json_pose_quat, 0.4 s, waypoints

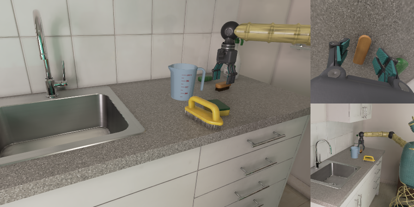R 849 -318 969, -1 0 -100, 99 16 -1, 76. Camera 81 448 1271, 82 -41 -40, -44 -90 3
{"arm": {"position": [0.849, -0.318, 0.969], "rotation": [0.004, -0.647, -0.762, 0.003], "gripper": 0.076}}

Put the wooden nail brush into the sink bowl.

{"arm": {"position": [0.849, -0.321, 0.934], "rotation": [0.005, -0.650, -0.759, 0.004]}}
